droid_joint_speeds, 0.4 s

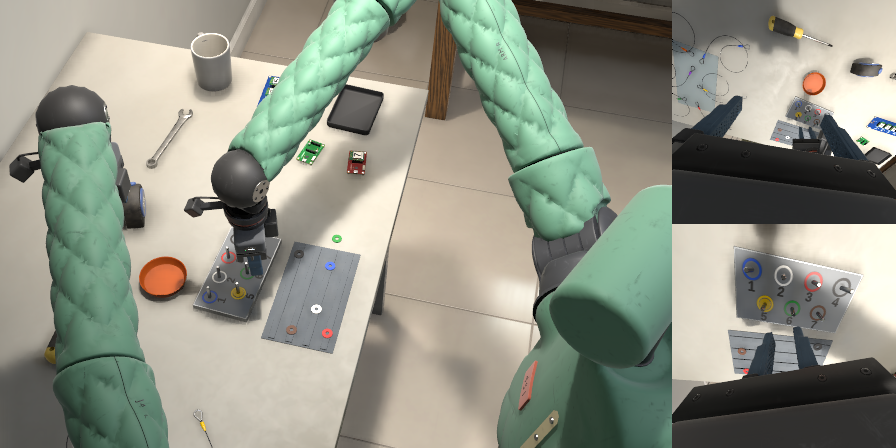R joints -40 130 41 127 113 -70 45, 598 -263 73, -4 -1 -100, 23 -97 0, 27. L joints 116 12 -92 80 114 -97 69, 773 -138 293, 0 0 -100, 0 -100 0, 110. Torso joints 448. Camera 367 578 1254, 7 -62 -78, -99 -12 1

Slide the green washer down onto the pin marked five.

[0.07, -0.34, -0.01, 0.22, -0.21, -0.18, -1.09, 0.76, 0.00, 0.00, 0.00, 0.00, 0.00, 0.00, 0.00, 0.00, -0.001]
